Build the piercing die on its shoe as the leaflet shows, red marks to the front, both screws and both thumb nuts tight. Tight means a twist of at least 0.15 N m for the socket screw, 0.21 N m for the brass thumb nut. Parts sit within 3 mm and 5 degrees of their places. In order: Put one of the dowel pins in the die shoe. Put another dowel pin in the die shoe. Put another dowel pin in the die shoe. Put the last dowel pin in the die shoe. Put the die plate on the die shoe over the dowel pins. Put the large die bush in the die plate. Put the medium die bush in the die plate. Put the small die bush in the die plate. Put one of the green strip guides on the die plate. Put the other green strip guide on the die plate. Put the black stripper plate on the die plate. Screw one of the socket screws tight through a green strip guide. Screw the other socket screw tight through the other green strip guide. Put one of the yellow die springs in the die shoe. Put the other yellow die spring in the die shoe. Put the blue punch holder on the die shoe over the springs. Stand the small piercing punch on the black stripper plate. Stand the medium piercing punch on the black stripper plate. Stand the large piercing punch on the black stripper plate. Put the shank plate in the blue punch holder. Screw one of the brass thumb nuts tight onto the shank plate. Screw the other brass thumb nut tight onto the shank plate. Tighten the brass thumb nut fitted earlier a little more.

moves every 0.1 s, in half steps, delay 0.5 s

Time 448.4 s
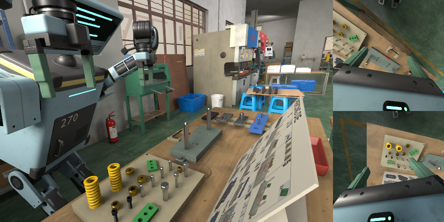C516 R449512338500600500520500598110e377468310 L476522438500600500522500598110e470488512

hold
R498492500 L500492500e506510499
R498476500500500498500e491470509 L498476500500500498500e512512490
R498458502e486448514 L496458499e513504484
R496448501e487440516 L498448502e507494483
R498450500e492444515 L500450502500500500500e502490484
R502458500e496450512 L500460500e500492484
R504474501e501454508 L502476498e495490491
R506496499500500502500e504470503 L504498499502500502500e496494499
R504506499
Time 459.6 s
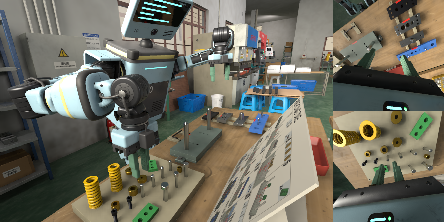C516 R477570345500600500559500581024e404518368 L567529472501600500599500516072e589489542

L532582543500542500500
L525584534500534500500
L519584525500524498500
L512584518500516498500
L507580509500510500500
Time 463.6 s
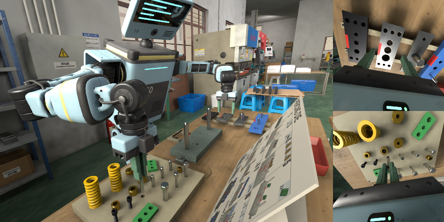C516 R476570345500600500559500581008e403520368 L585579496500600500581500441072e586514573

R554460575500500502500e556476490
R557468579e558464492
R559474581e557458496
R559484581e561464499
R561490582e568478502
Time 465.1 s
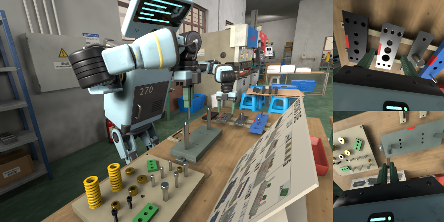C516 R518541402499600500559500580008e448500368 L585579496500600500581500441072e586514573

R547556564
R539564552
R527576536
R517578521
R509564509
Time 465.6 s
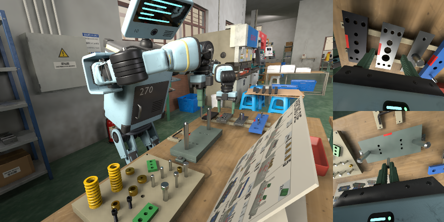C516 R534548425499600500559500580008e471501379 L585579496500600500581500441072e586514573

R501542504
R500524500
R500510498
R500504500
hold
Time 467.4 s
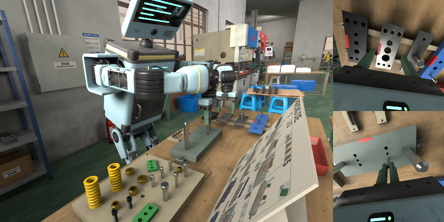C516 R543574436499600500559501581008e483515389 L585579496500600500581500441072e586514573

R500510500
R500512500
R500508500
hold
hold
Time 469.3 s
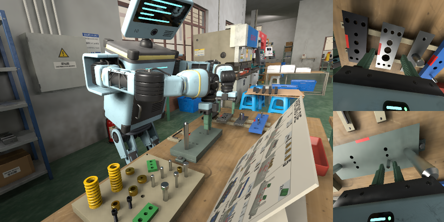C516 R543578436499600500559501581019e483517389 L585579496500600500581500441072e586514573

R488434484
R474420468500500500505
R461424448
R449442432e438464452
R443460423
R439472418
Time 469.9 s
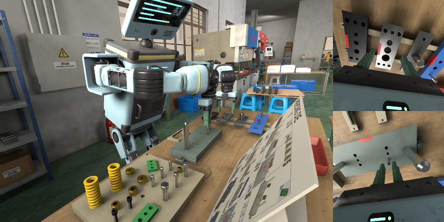C516 R543572436499600500559501581019e483515389 L585579496500600500581500441072e586514573

R438484416
R438490414
R436496414
R436502414500500500500e407498472
R438508414
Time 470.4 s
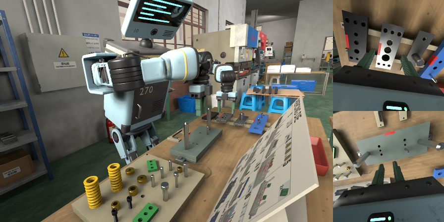C516 R530555418500600500559500581024e469505377 L585579496500600500581500441072e586514573

R438512416
R440522416
R443536421
R455552437
R469564453e457518502
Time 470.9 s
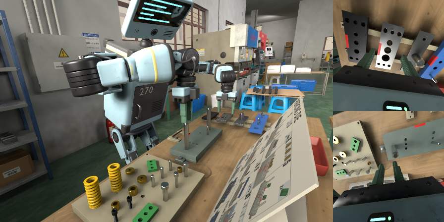C516 R512554394500600500559500581024e444506367 L585579496500600500581500441072e586514573

R483560475
R495544493
R500526500
R500510500
R500504500
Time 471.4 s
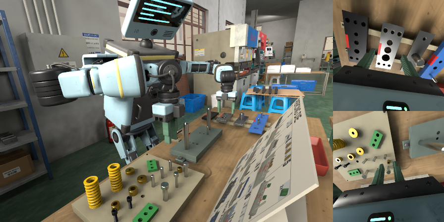C516 R498564374500600500559500581024e422510365 L585579496500600500581500441072e586514573

hold
hold
hold
hold
R502514500500500498500
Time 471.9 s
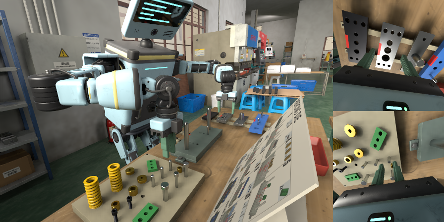C516 R496573372500600499559501581024e420513365 L585579496500600500581500441072e586514573

R504530501
R502534500
R502528500
R500518500
R498508500
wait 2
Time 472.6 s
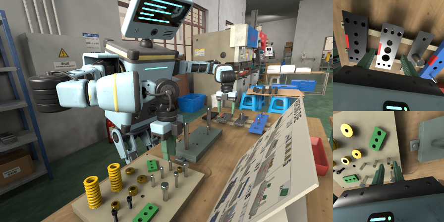C516 R496576372500600500559500581024e420515365 L585579496500600500581500441072e586514573

R500500500500500500476
hold
hold
hold
hold
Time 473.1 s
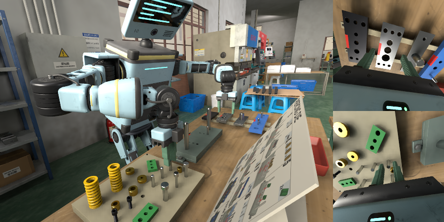C516 R496580372500600499559500581024e420516365 L585579496500600500581500441072e586514573

hold
R500480500
R500456500
R502434502
R503420507e502464498
R508408517
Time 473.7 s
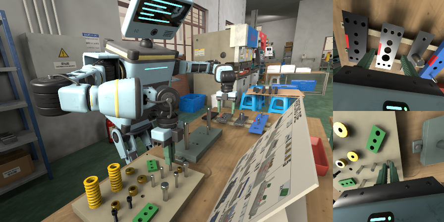C516 R496580372500600499559500581008e420516365 L585579496500600500581500441072e586514573

R516404531
R525414548
R535424564
R543442577e568468504
R548458586e575470509
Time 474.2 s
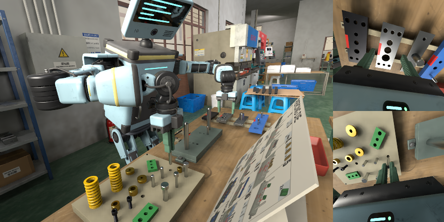C516 R497567372501600499559500581008e420511365 L585579496500600500581500441072e586514573

R549474590e581478514
R551482590e582482518
R553496593e586492523
R555500593e588490531
R553510595
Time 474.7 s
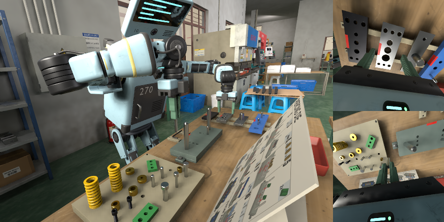C516 R505545387501600500559500581008e432502365 L585579496500600500581500441072e586514573

R551518592
R550532588
R547544582
R540562569500500498500
R532574555e546532533
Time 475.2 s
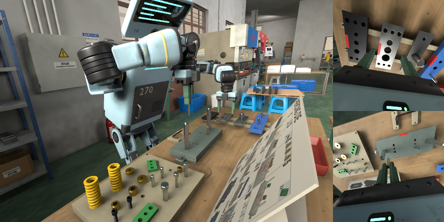C516 R519541413500600500559500581008e456497371 L585579496500600500581500441072e586514573

R521582537e531538523
R513582520e516542513
R505568509
R502546500
R500526500
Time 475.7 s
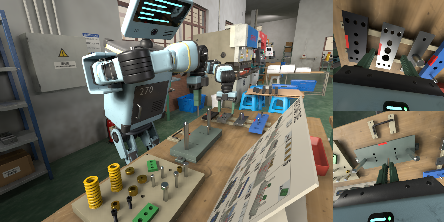C516 R532551436500600500559500581008e477502383 L585579496500600500581500441072e586514573

R500512500
hold
hold
hold
hold
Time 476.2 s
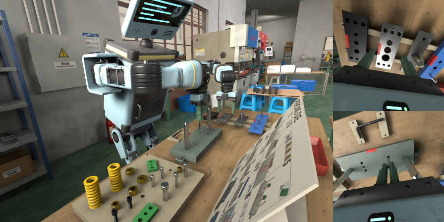C516 R535570442501600500559500581008e481511387 L585579496500600500581500441072e586514573

hold
R500502500
hold
R500506498
R500508500
R500510500
R500510500
R500510500
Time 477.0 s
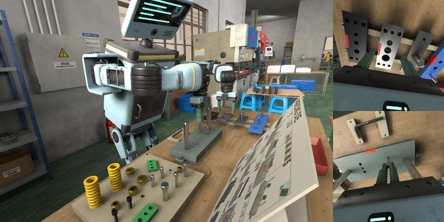C516 R535572442501600500559499581008e481512387 L585579496500600500581500441072e586514573

R500510500
R500510500
R500510500
R500510500
R500510500
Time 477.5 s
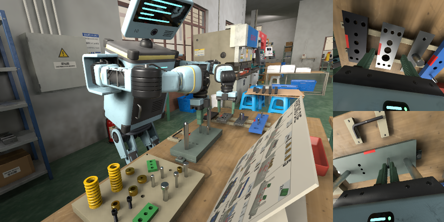C516 R535575442501600500559500581008e481514387 L585579496500600500581500441072e586514573

R500508500
hold
hold
R500500500500500500515
R500500500500500500511
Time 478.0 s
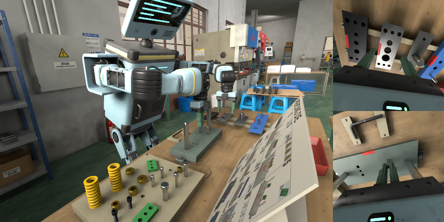C516 R535577442501600500559500581008e481515387 L585579496500600500581500441072e586514573

hold
hold
hold
hold
R498478500
R497454495500500500505
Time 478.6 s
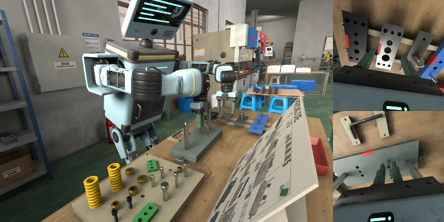C516 R536578442501600500559500581019e481516387 L585579496500600500581500441072e586514573

R488434482
R479422465e472452474
R468428445e453454463
R456442427e434466454
R450460418
R448472413
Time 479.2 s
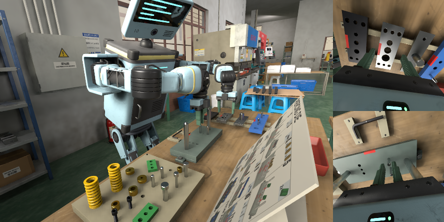C516 R535573442501600500559499581022e481513387 L585579496500600500581500441072e586514573

R449482410
R447488409
R447496409500500502500
R447498409e414498479
R447502409e414500483
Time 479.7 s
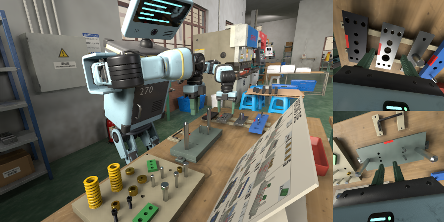C516 R526556425501600500559499581024e466504376 L585579496500600500581500441072e586514573

R449506410e417504488
R449512410500500502500e424508493
R449514410e428508497
R448524411e433512502
R452536416e441514503
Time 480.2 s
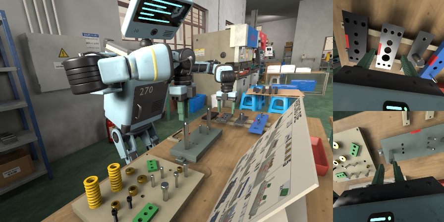C516 R511553400501600500559499581024e441504366 L585579496500600500581500441072e586514573

R462552432
R473566450
R486554472
R495542491
R500526500
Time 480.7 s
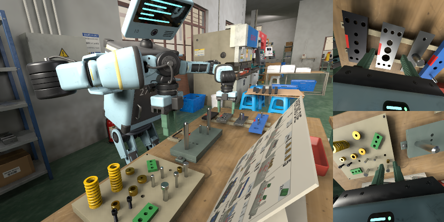C516 R496557374500600500559500581024e420506365 L585579496500600500581500441072e586514573

R500512500
hold
hold
hold
hold
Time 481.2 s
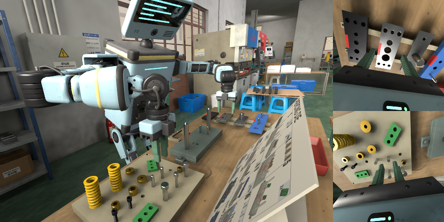C516 R490571363500600500559500581024e413511366 L585579496500600500581500441072e586514573

hold
R502516500
R502532500
R500534500
R500526500
R500518500
R500508500
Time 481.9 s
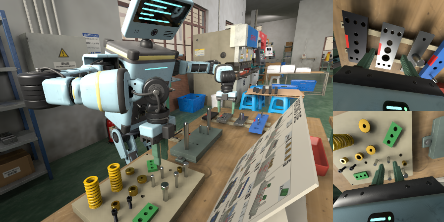C516 R490573363500600499559501581024e413512366 L585579496500600500581500441072e586514573

hold
R500500500500500500476
hold
hold
hold
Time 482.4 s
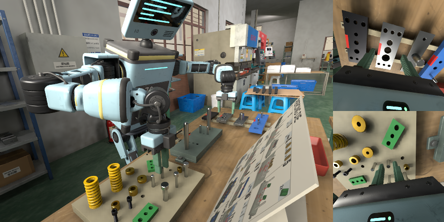C516 R490580363500600499559501581024e413514366 L585579496500600500581500441072e586514573

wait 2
R500480500
R500456500
R500432502e498470500
R501418506
R510404514
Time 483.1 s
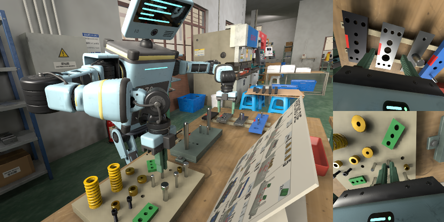C516 R490580363500600499559501581008e413515366 L585579496500600500581500441072e586514573

R517402525
R528408541
R540422556
R550440570e563466499
R557458579e572470503
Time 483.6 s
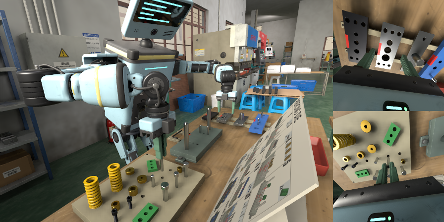C516 R490566363500600499559501581008e413509366 L585579496500600500581500441072e586514573

R562478584e578480505
R564490586e583486510
R564498588e587490515
R564502588e588492521
R559522581e580504522
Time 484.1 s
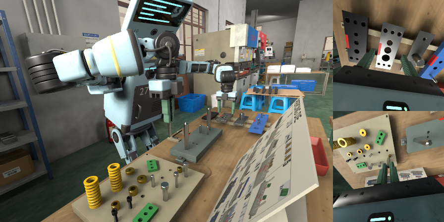C516 R499543376500600500559500581008e424501365 L585579496500600500581500441072e586514573

R552542570e569514522
R539570550e550532516
R526584532e533540511
R513592518e518546505
R507590509e508546501
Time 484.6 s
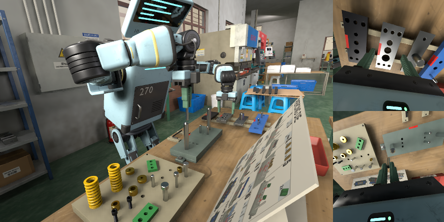C516 R517541400499600500559500581008e448497369 L585580496500600500581500441072e586514573

R503572505e502538500
R502546500
R500526498
R500514500
hold
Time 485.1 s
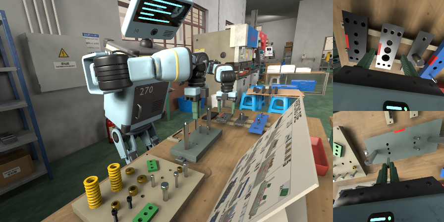C516 R526560413500600500559500581008e461505373 L585579496500600500581500441072e586514573

hold
hold
hold
hold
hold
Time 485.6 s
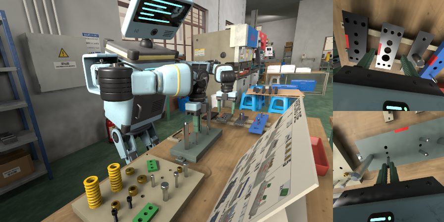C516 R527572414500600500559500581008e461511373 L585579496500600500581500441072e586514573

R500502498
R500506498
R498510500
R500510500
R500510500
R500510500
R500510500
R500512502
R500510502
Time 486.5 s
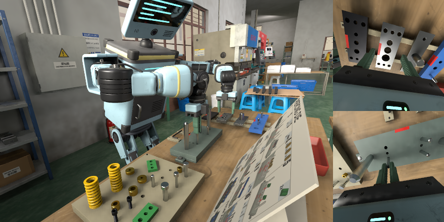C516 R527573414500600500559500581008e461512373 L585579496500600500581500441072e586514573

R500510500
R500510500
R500508500
hold
hold
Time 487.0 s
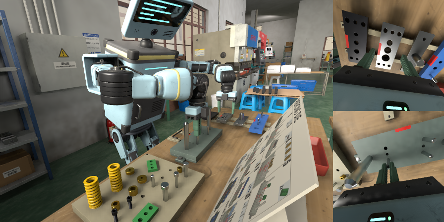C516 R527576414500600500559500581008e461514373 L585579496500600500581500441072e586514573

hold
R500500500500500500515
R500500500500500500511
hold
hold
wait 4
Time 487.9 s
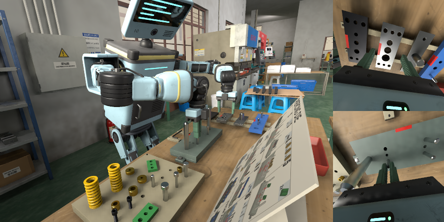C516 R527578414500600500559500581008e461515373 L585579496500600500581500441072e586514573

hold
R498478500
R498454500
R496426497e495456495
R492408489500500500505
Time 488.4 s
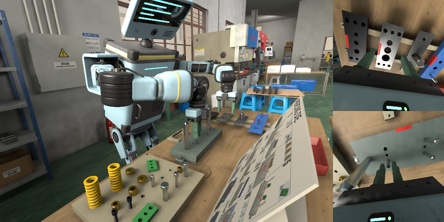C516 R527578414500600500559500581019e461515373 L585579496500600500581500441072e586514573

R478410470
R463428452
R449460432
R439488418
R436500414e410500479
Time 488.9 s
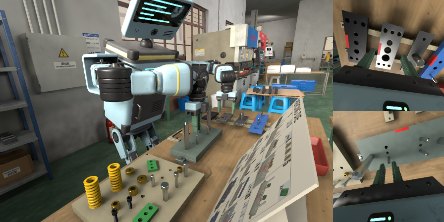C516 R526569413500600500559500581019e461510373 L585579496500600500581500441072e586514573

R436500414e411498485
R436502414e414502491
R436504414
R438508414
R438514414
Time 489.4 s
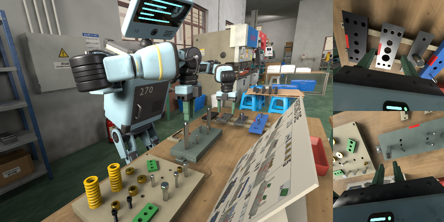C516 R515553398501600500559500581024e445503367 L585579496500600500581500441072e586514573

R440522414
R443536421
R455554437
R468568455e475514504
R483560475500500500500
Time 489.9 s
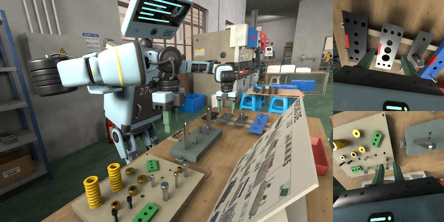C516 R498554374500600500559500581024e421504365 L585579496500600500581500441072e586514573

R495542491
R500524500
R502512500
R500504500
R500502500
